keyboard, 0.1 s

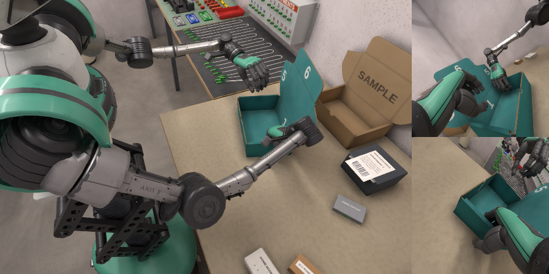R 205 665 490, 2 100 -6, -25 7 97, 28, tips 15 26 124, 21 68 125, 4 68 125, -13 69 122, -28 71 109. L 157 552 692, 36 75 -56, -39 67 63, 26, tips 15 -26 124, 21 -67 125, 4 -67 125, -13 -68 121, -27 -70 109. Base. Camera 693, -3 76 65, 100 4 0

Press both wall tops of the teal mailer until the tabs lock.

R> a1 r1 w3 e1 L> d1
